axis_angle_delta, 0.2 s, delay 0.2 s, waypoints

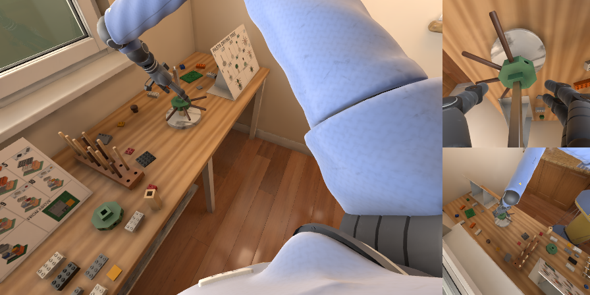R 928 -160 159, 18 -44 -88, 92 39 0, 110, tips 0 -67 176, 15 66 178, -15 66 178. Base. Camera 129 -34 688, 59 -26 -76, -40 -91 0

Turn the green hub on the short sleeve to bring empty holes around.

position: 0.5 -0.2 -3.0; thumb: 0.0 0.0 0.0; index: 0.0 0.0 0.0; middle: 0.0 -0.1 0.1
base: 0.0 0.0 0.0
